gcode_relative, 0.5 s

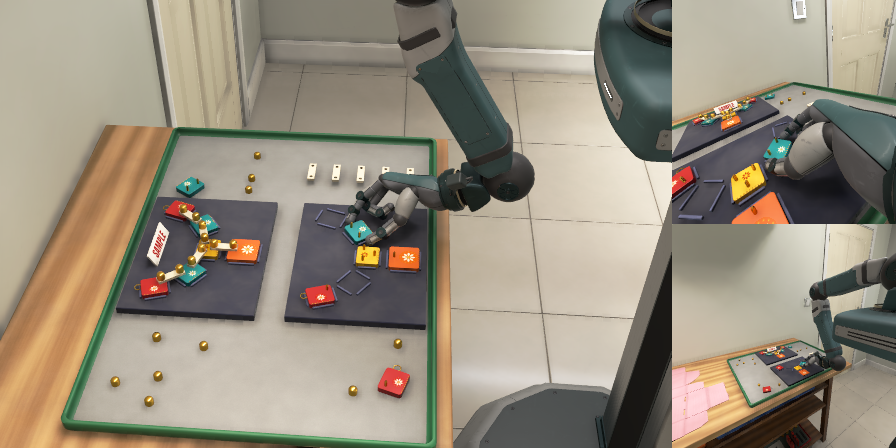R 456 9 35, 65 49 -57, 64 -76 8, 22, tips 15 22 125, 15 74 126, 6 44 67. Base. Camera 392 1045 945, 8 -75 -66, -100 -10 -1

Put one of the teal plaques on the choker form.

G91 G1 X0.0 Y0.0 Z7.0 A0.0 B0.0 C0.0 S27.0
M100 (thumb) 0.0 -1.1 0.1
M100 (index) 0.0 1.2 0.1
